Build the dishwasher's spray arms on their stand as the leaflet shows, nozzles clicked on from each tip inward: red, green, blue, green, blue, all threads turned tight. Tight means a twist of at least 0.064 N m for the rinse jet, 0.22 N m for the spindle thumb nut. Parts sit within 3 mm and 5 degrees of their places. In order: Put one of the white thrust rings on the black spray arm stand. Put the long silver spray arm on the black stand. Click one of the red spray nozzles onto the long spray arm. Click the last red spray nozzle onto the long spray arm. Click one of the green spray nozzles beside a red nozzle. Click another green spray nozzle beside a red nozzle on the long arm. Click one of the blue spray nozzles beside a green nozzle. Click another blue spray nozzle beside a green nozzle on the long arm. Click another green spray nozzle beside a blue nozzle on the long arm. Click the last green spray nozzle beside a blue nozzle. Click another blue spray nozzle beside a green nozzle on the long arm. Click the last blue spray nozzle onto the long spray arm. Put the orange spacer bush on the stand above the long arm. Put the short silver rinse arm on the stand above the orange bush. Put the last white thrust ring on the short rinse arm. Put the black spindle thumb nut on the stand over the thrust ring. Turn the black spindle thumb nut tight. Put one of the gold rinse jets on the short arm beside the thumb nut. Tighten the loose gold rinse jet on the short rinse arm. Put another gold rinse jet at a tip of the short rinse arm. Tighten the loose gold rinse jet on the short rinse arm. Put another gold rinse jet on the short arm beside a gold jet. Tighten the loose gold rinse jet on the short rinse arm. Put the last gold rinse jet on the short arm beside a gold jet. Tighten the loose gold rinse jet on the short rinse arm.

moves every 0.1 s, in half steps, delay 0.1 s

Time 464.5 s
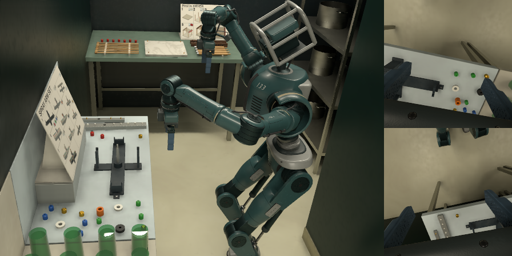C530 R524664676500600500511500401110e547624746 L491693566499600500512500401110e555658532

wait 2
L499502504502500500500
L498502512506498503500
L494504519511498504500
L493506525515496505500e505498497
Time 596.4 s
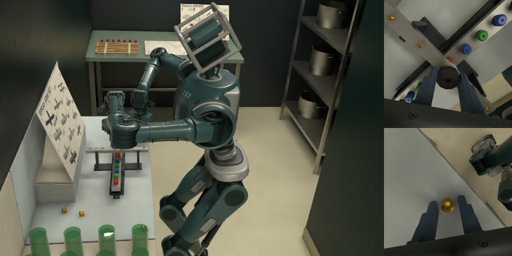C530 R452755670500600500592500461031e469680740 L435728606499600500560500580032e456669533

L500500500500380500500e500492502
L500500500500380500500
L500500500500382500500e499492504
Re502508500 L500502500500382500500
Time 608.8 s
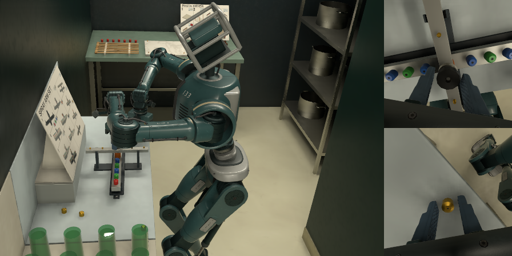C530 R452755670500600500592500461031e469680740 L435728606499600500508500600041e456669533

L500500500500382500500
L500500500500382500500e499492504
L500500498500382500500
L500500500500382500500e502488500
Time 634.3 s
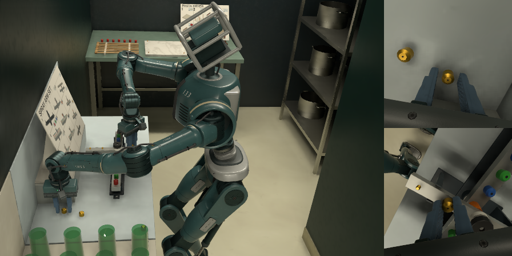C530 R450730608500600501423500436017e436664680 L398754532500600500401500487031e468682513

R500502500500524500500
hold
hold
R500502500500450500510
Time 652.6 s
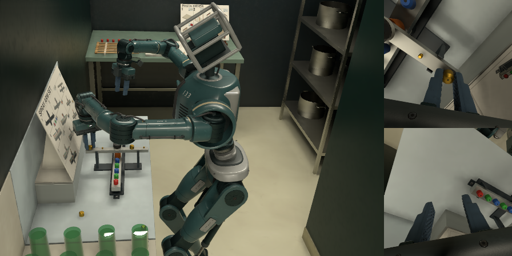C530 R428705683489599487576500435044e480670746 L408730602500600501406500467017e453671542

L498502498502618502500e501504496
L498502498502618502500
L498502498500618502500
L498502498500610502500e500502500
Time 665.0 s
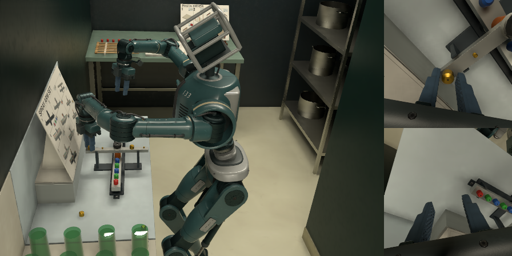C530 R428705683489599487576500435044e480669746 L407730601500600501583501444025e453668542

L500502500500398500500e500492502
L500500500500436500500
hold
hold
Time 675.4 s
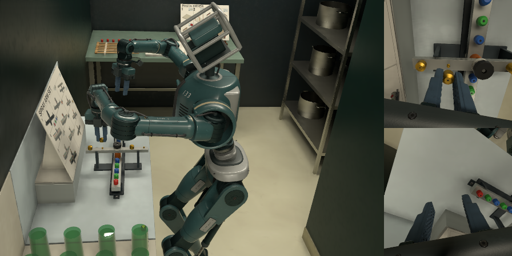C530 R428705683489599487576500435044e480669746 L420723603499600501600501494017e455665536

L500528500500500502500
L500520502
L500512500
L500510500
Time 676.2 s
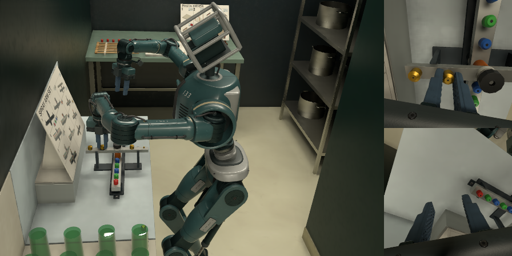C530 R428705683489599487576500435044e480669746 L420729603498600501600502494017e455668537

L500506498500548500505
L500506498500596500500e500504498
L500506500500612500500
L500506500498614500500
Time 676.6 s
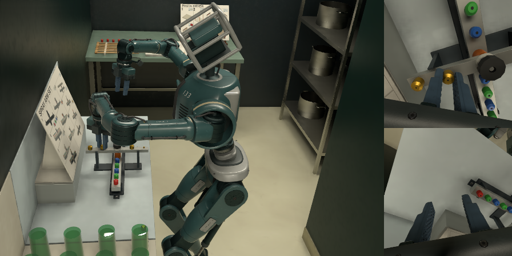C530 R428705683489599487576500435044e480669746 L420730603498600501582502442017e455668536

L500506500498616500500e500508498
L500506500500616500500
L500506500500616500500
L500506500500616500500e500502500
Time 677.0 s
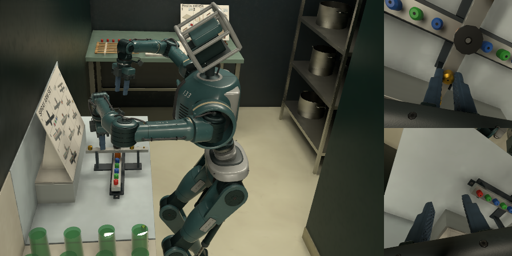C530 R428705683489599487576500435044e480669746 L420730603499600501509501400017e455670536

L500506500498616500500
L500506500498614500500
L500506500500614500500
L500506500500616500500e500502500
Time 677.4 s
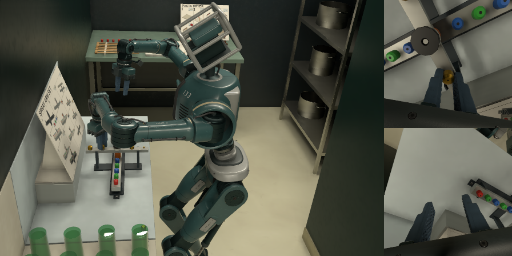C530 R428705683489599487576500435044e480669746 L420730603499600501431500427017e455671536

L500506500498616500500
L500506500498616500500
L500506500500616500500
L500506500500616500500e500502500
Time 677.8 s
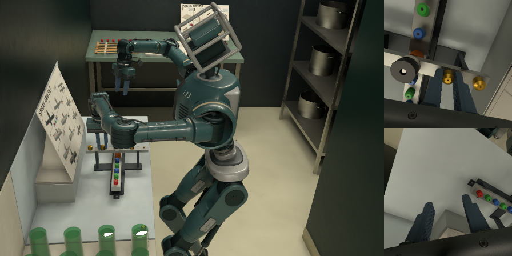C530 R428705683489599487576500435044e480669746 L420730603499600500400499505017e454672537

L500506500500616500500
L500506500500616500500
L500506500500616500500e500502500
L500506500500616500500
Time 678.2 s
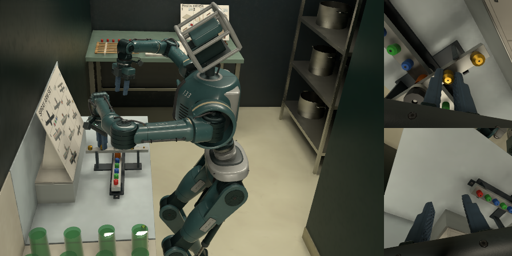C530 R428705683489599487576500435044e480669746 L420730603499600500439499579017e454672537

L500506500500616500500
L500506500500616500500e500500500
L500506500500614502500
L500506500500614502500
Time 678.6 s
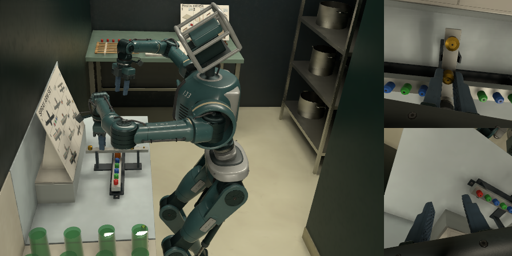C530 R428705683489599487576500435044e480669746 L420730603498600500520500598017e455672536

L500506500500616500500
L500506500498608500500e500502500
L500506500498568500500
L500506500500526500500
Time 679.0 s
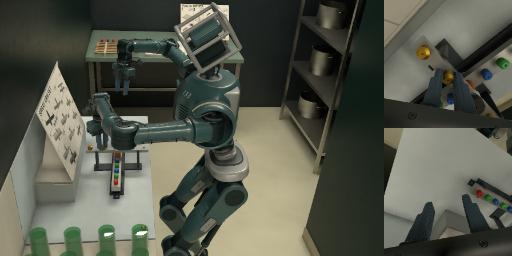C530 R428704683489599487576500435044e480669746 L420730603498600500579502561017e455672536

hold
hold
L500504500500452498510
L500504500500402498508
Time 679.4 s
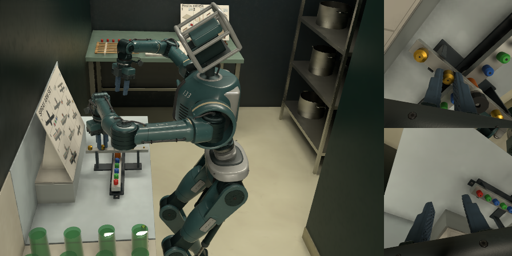C530 R428705683489599487576500435044e480669746 L420730603498600500571501570019e455673536

L500502500500382500500e500496502
L500496500500382500500
L500496500500382500500
L500498500502380498500e500496500
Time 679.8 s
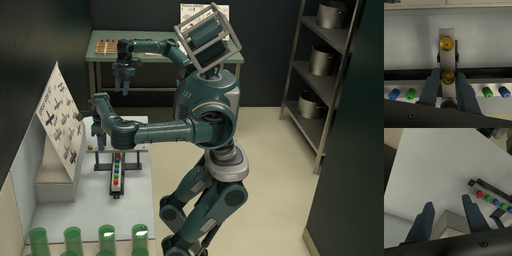C530 R428705683489599487576500435044e480669746 L420730603498600500491500600025e455672537

L500498500502382500500
L500500500500382500500
L502500500500382500500e500498500
L500500500500382500500
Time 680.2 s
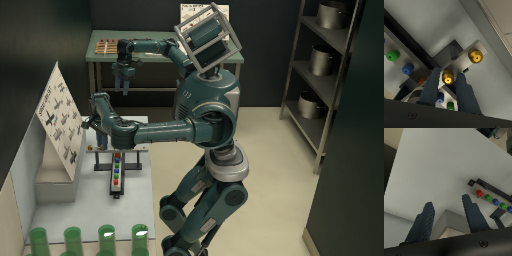C530 R428705683489599487576500435044e480669746 L420730603498600500417499555025e455672536

L500500500500382500500e500494502
L500502500500380498500
L500500500502380500500e500492502
L500500500502382500500
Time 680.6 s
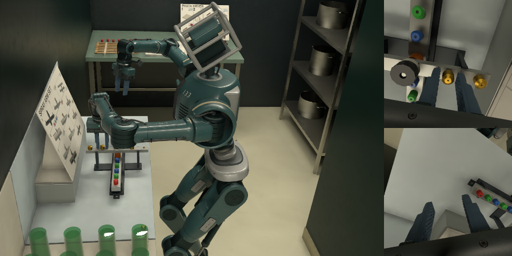C530 R428705683489599487576500435044e480669746 L420730603499600500405499469025e455671537

L500498500500382500500
L500500500500382498500
L500500500500382500500e500492502
L500500500500382500500
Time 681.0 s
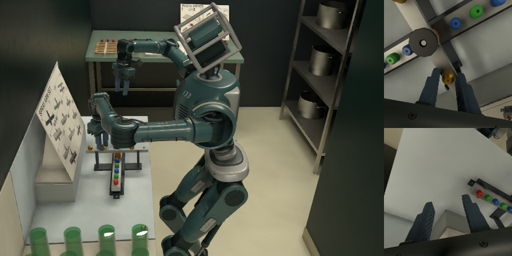C530 R428705683489599487576500435044e480669746 L420730603499600500464500407025e455670537

L500500500500382500500
L500502500502382500500e500494502
L500500500502382500500
L500498500500380500500
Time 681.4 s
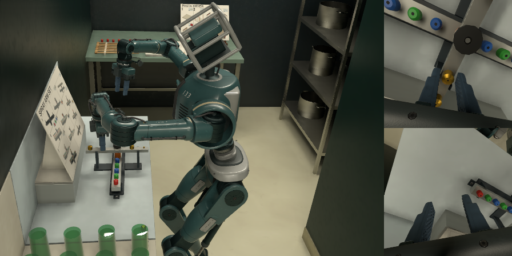C530 R428705683489599487576500435044e480669746 L420730603499600500550501413025e455669537

L500500498500380500500e500494502
L500500500500382500500
L500500500502382500500
L500500500502390500500e500492502
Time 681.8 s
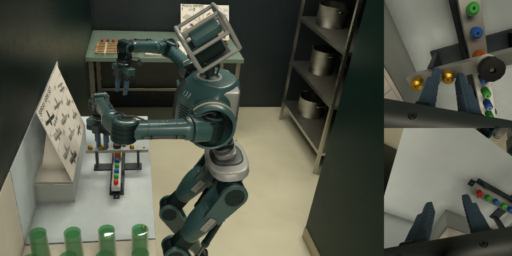C530 R428705683489599487576500435044e480669746 L420730603499600500599502485025e455668537

L500500500500430500500
L500500500
hold
hold
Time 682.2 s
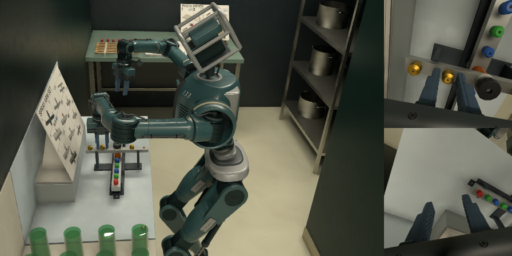C530 R428705683489599487576500435044e480669746 L420730603499600500599501516025e455667537

L500500500500550500488
L500500500500600500500
L500500500500616500500e500504498
L502500500500618500500
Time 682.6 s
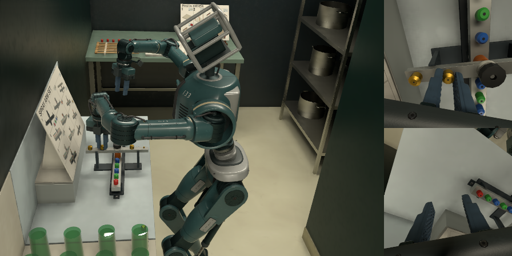C530 R428705683489599487576500435044e480669746 L420730603498600501591502459017e455668537

L502500500498620500500
L502500500498618500495
L502500500500618500500e500504498
L502500500500618498500
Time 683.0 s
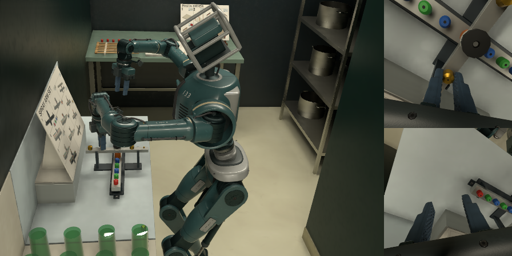C530 R428705683489599487576500435044e480669746 L420730603498600500525501403017e455670536

L502500500498618500500e500500502
L502500500498620500500
L502500498498620500500
L502500498500618500500e500502498
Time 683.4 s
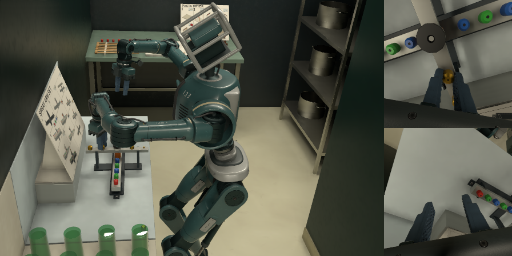C530 R428705683489599487576500435044e480669746 L420730604498600500440499420017e455671537

L502500498500618500500
L502500498498618500500
L500500498498618500500e500502500
L500500498498618500500
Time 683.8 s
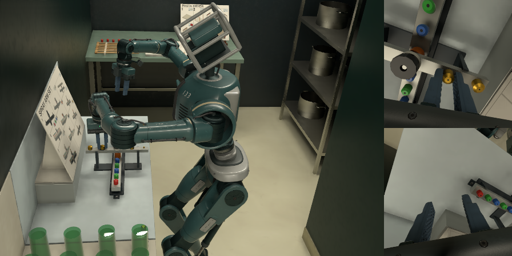C530 R428705683489599487576500435044e480669746 L420730604499600501400499496017e455671536

L500500498498618502500
L500500498500618502500e500498500
L500500498500618500500
L500500498500620500500
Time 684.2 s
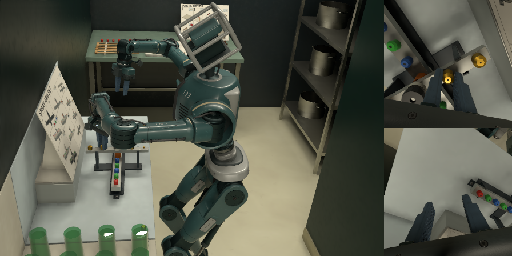C530 R428705683489599487576500435044e480669746 L420730604499600500434499575017e455672536

L500500498500620500500
L498500498500618500500e500498500
L498500500500618502500
L498500500500618502500
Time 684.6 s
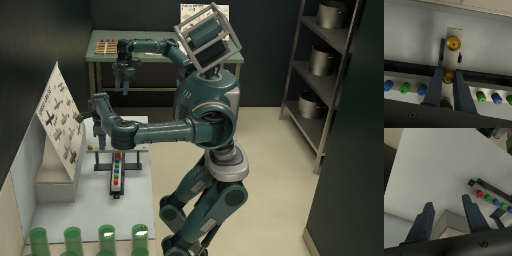C530 R428704683489599487576500435044e480669746 L420730603499600500518500598017e455672536

L500500500500618500500e500502500
L500500500500610500500
L500500500500570500500
hold
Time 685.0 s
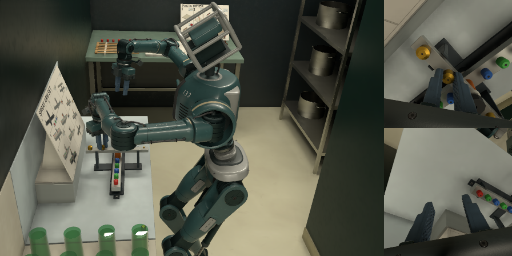C530 R428705683489599487576500435044e480669746 L420730603499600501579500561017e455673536

hold
hold
L500500500500450500510
L500500500500400500508e500492502
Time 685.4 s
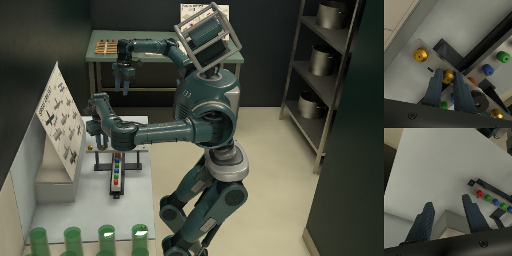C530 R428705683489599487576500435044e480669746 L420730603499600501571500571019e455673536

L500500500500384500500
L500500502500382500500
L500500500500380500500
L500500500500382500500e500492502
